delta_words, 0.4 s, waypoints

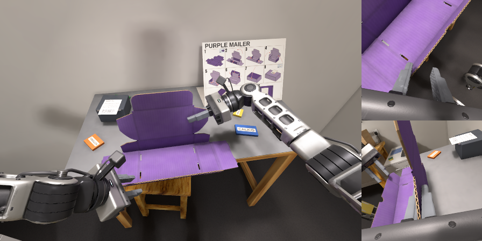R 35 375 408, -92 34 -17, -16 8 98, 3. L -132 443 204, 36 81 47, 57 21 -79, 34. Base. Camera 1297, 0 69 73, 100 0 0

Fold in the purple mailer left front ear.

R down 5 near 2 tipnear 1 close 3 L left 36 down 4 near 11 tipnear 10 ccw 28 tipright 9 B500500500
